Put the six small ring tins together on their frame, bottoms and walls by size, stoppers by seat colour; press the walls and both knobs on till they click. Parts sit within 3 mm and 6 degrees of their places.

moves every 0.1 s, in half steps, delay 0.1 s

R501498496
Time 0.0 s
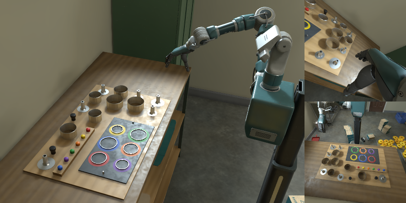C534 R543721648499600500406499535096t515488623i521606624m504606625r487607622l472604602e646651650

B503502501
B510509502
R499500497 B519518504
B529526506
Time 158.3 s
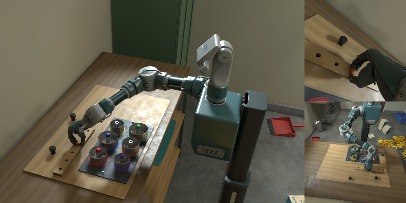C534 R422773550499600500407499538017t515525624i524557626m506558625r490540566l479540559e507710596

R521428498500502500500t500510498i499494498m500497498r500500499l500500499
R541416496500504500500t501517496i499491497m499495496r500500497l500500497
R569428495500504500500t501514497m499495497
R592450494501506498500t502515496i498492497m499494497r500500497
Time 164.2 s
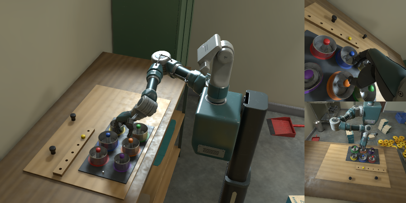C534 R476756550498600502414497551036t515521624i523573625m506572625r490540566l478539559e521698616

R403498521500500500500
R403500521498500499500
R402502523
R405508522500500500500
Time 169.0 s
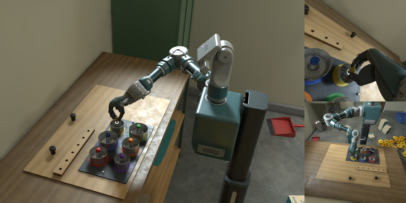C534 R467759582497600503414496551013t516533624i524561625m507559625r490543556l478542551e543699631

R501518498
R501522496
R503526497t500519494i499493498m499488495
R503528499t500521492i499491497m499487494
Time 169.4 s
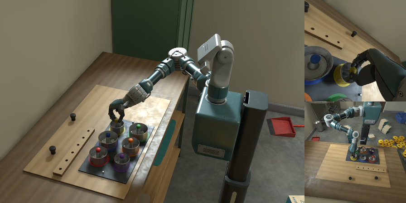C534 R467762582497600504414495551013t516533624i524561624m507559625r490543556l478542551e543700630

R503526499t501524491i498490497m499486493
R503524499
Rt502525491m499488495
Rt502525490
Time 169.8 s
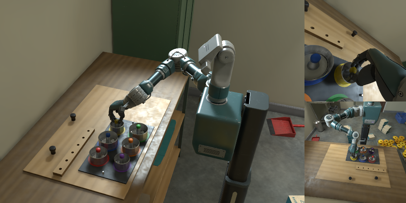C534 R467764582496600504414494551012t515533624i523560624m507559624r490543556l478542551e543702630

R503512499
R503504499
R503502499
hold
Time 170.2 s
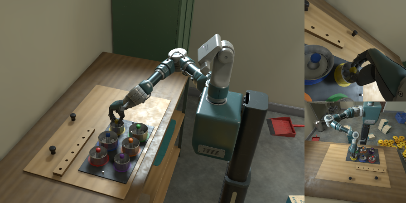C534 R467763582497600504414495551012t515533624i523561625m507559625r490543556l478542551e543701630

hold
R503502497t501513496i499495498m499493497
R503500499t500499500i500499500m500499500
Ri500501500m500501500
Rt500499500i500502500m500502500
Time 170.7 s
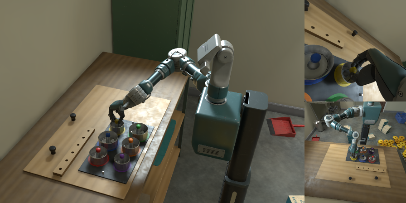C534 R467763582497600504414495551013t516532624i524561625m506560625r490543556l478542551e543701630

R503500497t500499500i500502500m500503500
Rt500498500i500503500m500503500
Rt500491500i500509500m500510500r500500503l500499501
R501496496t500487500i500514500m500514500r500499504l500498505
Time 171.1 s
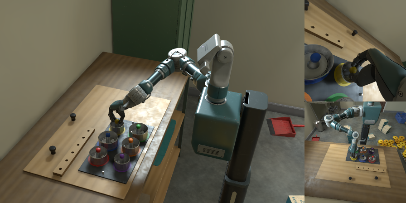C534 R467763582497600504414496551020t515529624i524565625m506563625r490543556l478542551e543701630

R501476496i500511500m500512500r500498507l500499504
R496458499t500493500l500499503
R470458509r500501503l500500502e492476498
R440472518498500499500r500500502e480480491
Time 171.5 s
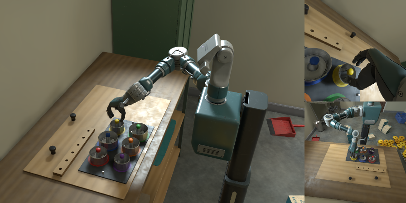C534 R466758583497600504414496551045t515517624i524577625m507577625r490541563l478540556e543699630

R414486527r500500502l501500502
R404494530498500499500r500499502
R402498532l500500502
R401498534500500500500
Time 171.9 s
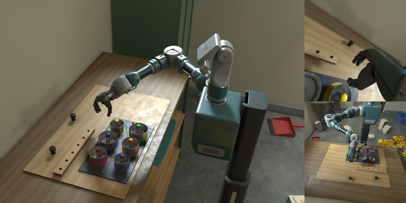C534 R447755589498600502414497551046t515516624i524577625m507577625r490541565l479540558e536697627

R401500534498500499500l500500501
R402502532
R402508532
R404514530500500500500l501499501
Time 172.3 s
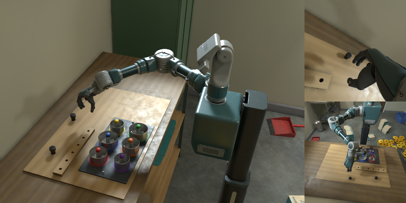C534 R425755596500600501414499551046t515516624i524577625m507577625r490541566l478540559e525698619

R418526526
R434538521499500502500
R460542513
R484536505
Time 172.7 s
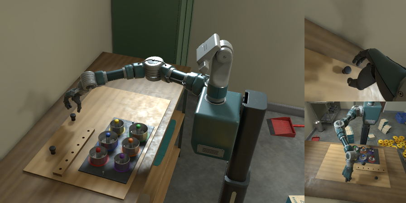C534 R408762602500600500414500551046t515516624i524577625m507577625r490540566l479539560e513702606

R497522501
hold
hold
hold
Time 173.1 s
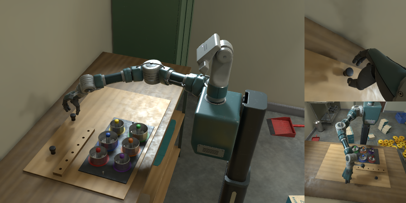C534 R407766603500600500414500551046t515516624i524577625m507577625r490540566l479539560e511705604

R502512494t500505500i500496500m500495500
R502526494
R504530495i500496500m500495500
R503522497t500504500i500496500m500495500
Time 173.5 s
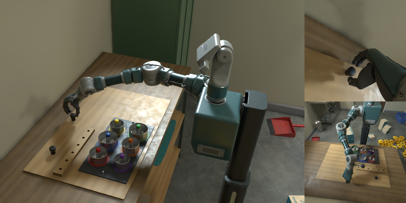C534 R407769602500600500414500551039t515520624i524574625m506573625r490540566l479539560e510706603

R503512497i500496500m500495500
Rt499503500i500496500m500495500
Rt499503500i500496500m500495500
Rt500503500i500496500m500495500
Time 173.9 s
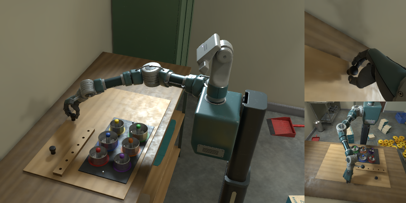C534 R407772602499600500414499551030t515523624i524569625m506567625r490540566l479539560e510708603

R503498499t500504500i500496500m500495500
Rt500499500i500496500m499500500
Ri500496500m500501500
R503494499i500496501
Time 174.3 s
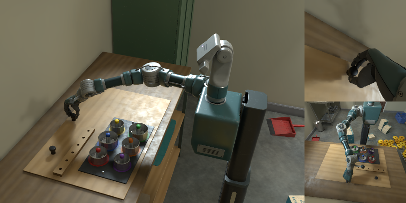C534 R407772602499600500414499551026t515524624i524564625m506564626r490540566l479539560e510708603

R503476497i500498500
R506452495t501514497i499496498m500494497r500500499l500500499
R520430496t502523494i498492497m499489496r500500497l500500497
R542416494t502518496i499494498m499492498l501500497
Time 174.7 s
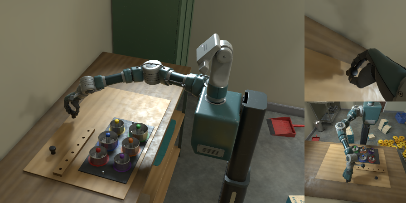C534 R408765602499600500414499551023t515525624i524563625m506563625r490540565l479539559e511706604

R567424494t502519495i499491497m500491497r500500497
R589444491t502522493i498488496m500490495r500500497l501501497
R602468490t502525491i498487495m500488494
R606484490t503529490i498485495m499486494r500500497l500500498
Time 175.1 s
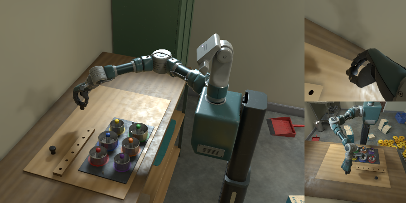C534 R426751601499600500414499551021t515527624i523563625m506563625r490540561l480540555e526696620

R609496488t503532488i498484494m499485494r500500497l500500498
R609500488t503533487i497483494m499484493l500500498
R609502488t503533486r500501498l500501498
R609502488i497483493
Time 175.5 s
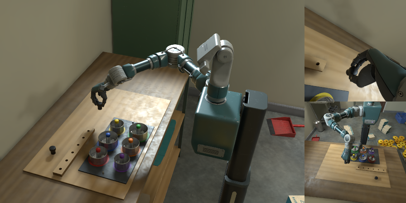C534 R447750599499600500414499551020t515527624i524563625m506562625r491540558l479540553e538695628

R609502488
R609504488r499501499l500501499e580496526
R609514488
R602524489
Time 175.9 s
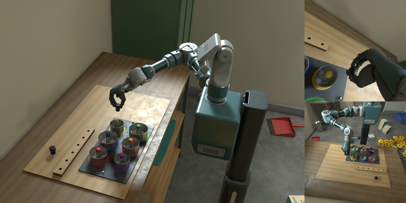C534 R470751598499600500414499551020t515528624i524563625m506563625r490541557l479541552e555695635

R585540491t503532487r500501499l500501499
R561552492t503529489i497484494m500486493
R533552494t502526491i498486495m500487494r500501499
R512542495t502522493i498488496m500489495
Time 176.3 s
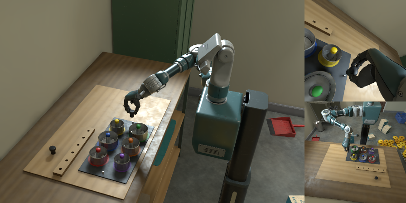C534 R486760596499600500414499551021t515527624i523563625m506563625r490542556l478542551e569698638

R503524499
hold
hold
hold
R499506496507500498500
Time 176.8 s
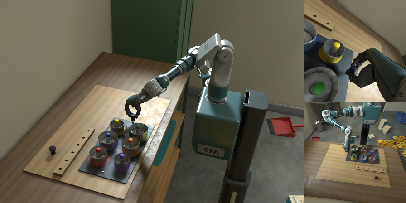C534 R487765596499600500414500551021t515527624i523563625m506562625r490543556l478542551e570700638

R500514494511500497500
R500516494509500499500
R501514496
R501514498
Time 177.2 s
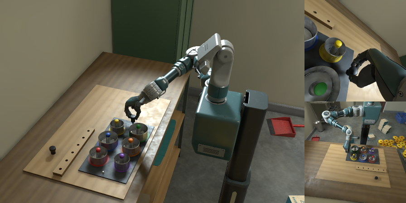C534 R486767596501600505414498551021t515527624i523563625m506562625r490543556l478542551e566701637

R501518498
R501522496
R503524497
R503526499t502526491
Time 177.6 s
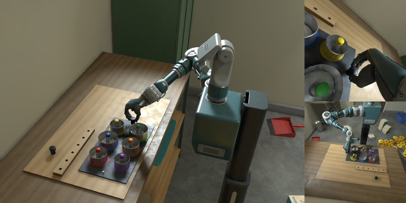C534 R486771596500600506414497551021t515526624i523563625m506562624r490543556l478542551e565703637

R503532499t504530489i498487495m499487494
Rt504533487i498485495m499486494
Rt505534486m499485494
R503518499i498485495
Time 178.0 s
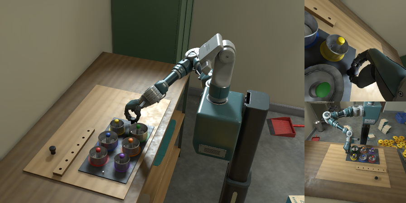C534 R486772596499600506414496551021t514527624i523562624m506562624r490543556l478542551e565703637

R504508499
R503502499
R503496499
hold
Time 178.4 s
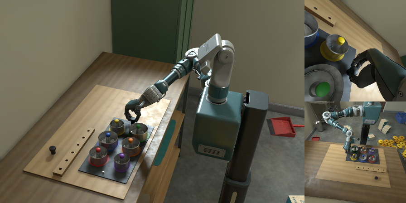C534 R486771596500600506414497551020t514527623i524562625m505562624r490543556l478542551e565703637

R503496497t504531489i498486495m501486494
Rt503525491i498489496m501489495r500501500
Rt503523492m500490495
Rt502519494i498491497m499491496
R501498496t500507499i499497499m500496499r500499500
R501500498t500499500i501500500m501500500
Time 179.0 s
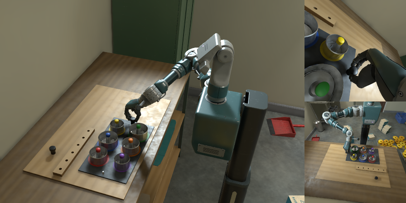C534 R486771596500600506414497551022t514526624i524563625m506563625r490543556l478542551e565703637

Rt500499500i500501500m500501500
Rt500499500i500502500m500502500
Rt500498500i500502500m500502500
Rt500495500i500506500m500506500r500500501l500499501
Rt500491500i500511500m500512500r500499502l501497503
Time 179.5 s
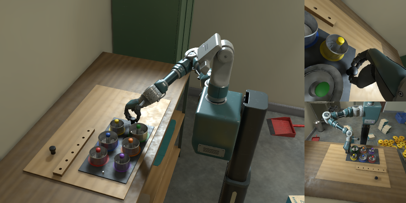C534 R486771596501600506414498551027t514524624i524566625m506565625r490542556l478542551e565703637

R501496496r500498506l500499504
R501478496t501496500r500499504l501498504e502486501
R495456494i499502500l500499505
R476440482500496500500r500501504
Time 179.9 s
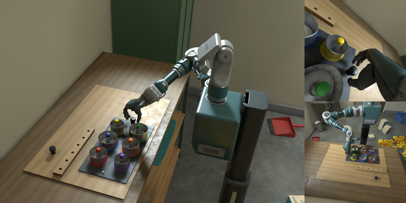C534 R486769596501600506414498551046t515516624i524576625m506577625r490541561l478540555e565702637

R452436466500492500500l500501503
R430450455500490500500i500501500l501500502
R418470447498490499500r500500502
R413484443498490499500
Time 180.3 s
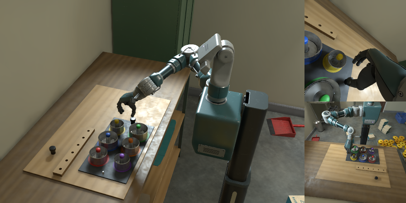C534 R474757589500600505411498546046t515516624i523577625m506577625r490541564l479539559e551697634

R413494443499488502500r500499501
R413498443499488502500
R414500441497488501500e422496456
R414498441497488501500
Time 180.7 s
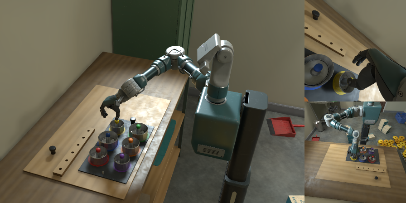C534 R457755578500600504408499539047t515516624i524577625m506577625r490541566l479539559e536698627

R413498443499488502500
R413498443497488501500
R413500443497488501500
R413500443499488502500
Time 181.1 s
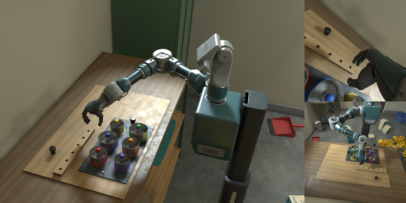C534 R438755566500600503405499530047t515516624i524577625m506577625r490540566l479539559e521697615

R414500441499488502500
R414498441497488501500
R413500443497488501500
R413506445499488502500
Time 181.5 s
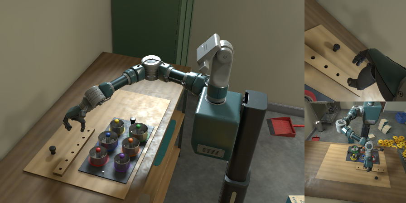C534 R416755552500600501402500520047t515516624i524577625m506577625r490540566l479539559e505699595

R416514446499490502500
R429526452499492502500
R443538463499492502500
R465542478
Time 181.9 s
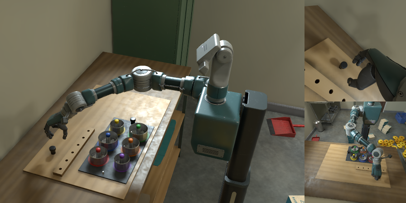C534 R401758542501600501401501514047t515516624i524577625m506577625r490540566l479539559e498702579

R484538491499498502500
R497522497
hold
hold
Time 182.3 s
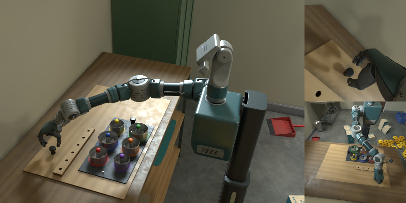C534 R395766539500600500401500511047t515516624i524577625m506577625r490540566l479539559e496707569

hold
hold
R504500499
hold
R504500501
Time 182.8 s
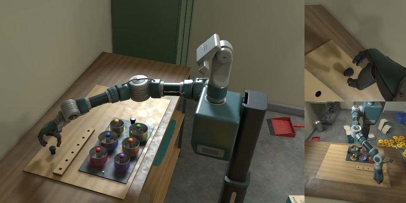C534 R395766539500600500401500511047t515516624i524577625m506577625r490540566l479539559e496707570

hold
hold
hold
R503512497t500505500i500496500m500496500
R504524495
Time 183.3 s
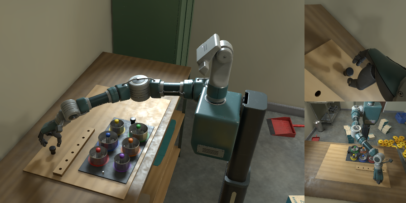C534 R395766539500600500401500511047t515516624i524577625m506577625r490540566l479539559e496707570

R504528495i500495500m500496500
R503522497t500503500i500496500m500496500
R504512499t500503500i500496500m500496500
Rt500503500i500496500m500496500
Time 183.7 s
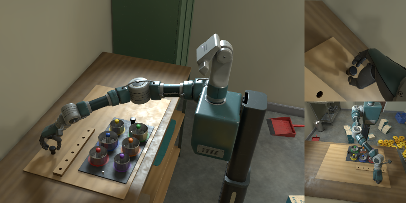C534 R395771539500600500401500511037t515521624i524572625m506572625r490540566l479539559e496710568

Rt500503500i500496500m500496500
R503498497t500503500i500496500m500496500
Rt499503500i500496500m500496500
Rt499504500i500496500m500496500
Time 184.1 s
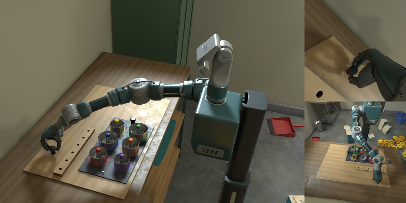C534 R396772539500600500401500511028t516524624i524567625m506567625r490540566l479539559e496710569

Rt500501500i500495500m500496500
R503494499i500499500m500501500
R503476499t501514497i499495498m500495498r500500499l500500499
R508452496t503528491i498489496m500489495r500500497l500500498
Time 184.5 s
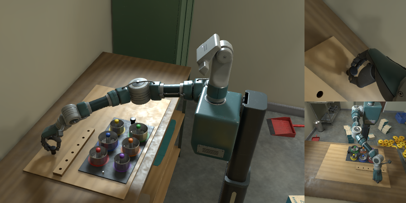C534 R396771539500600500401500511025t515525624i524564626m506565625r490540566l479539559e496709569

R523428488t504536485i497483493m499484492l501500497
R540416479t504533486i497482494r500500497
R562426469t504533486i498480493m499483493r500500497l501501497
R582446459i498480493
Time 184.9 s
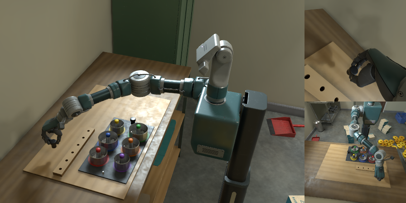C534 R400758536500600500401500511020t515529624i523565625m505563624r491540563l479539557e497702576

R593470452r499500497l500500498
R598486449t504533486r499500497l500500498
R599496447
R599500447e506502514
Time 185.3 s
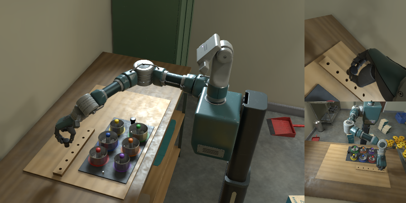C534 R419750527499600500401499511020t515529624i524564625m505563625r490540559l479539554e500695586

R601502446r500501498l500501498
R601506448
R598512449
R594524450
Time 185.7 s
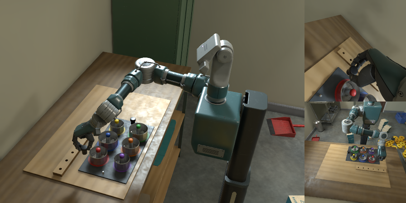C534 R440751517499600500401499511020t515529624i524564625m505563625r490541557l479540552e502695589

R577540457r500502499l500501499
R557552468
R533552481
R513542492
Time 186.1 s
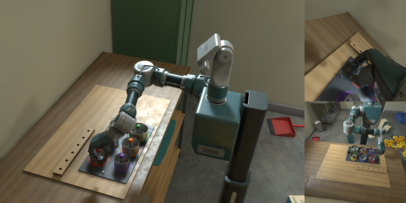C534 R457759508499600500401499511020t515529624i524564625m505562625r490543556l478541551e500699586

R506526495
hold
R501500498
hold
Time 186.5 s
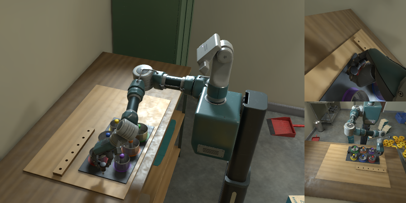C534 R458765507500600500401500511020t515529624i524564625m505562625r490543556l478542550e500702585

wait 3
R501498498
hold
hold
R501500498t503533486m501485493
hold
